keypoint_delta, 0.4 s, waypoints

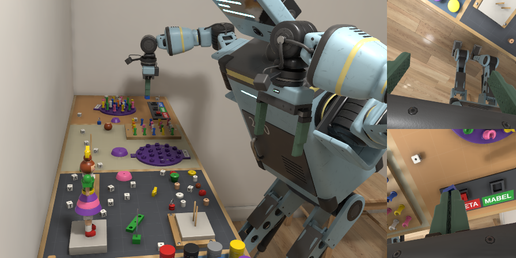R -163 463 1642, 1 100 0, -15 0 99, 2. L 201 296 766, 0 100 0, -50 0 87, 110. Base. Camera 576, 3 35 94, 100 -8 0

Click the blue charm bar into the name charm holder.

R514525641494501506504500497 L500500500 B500500500
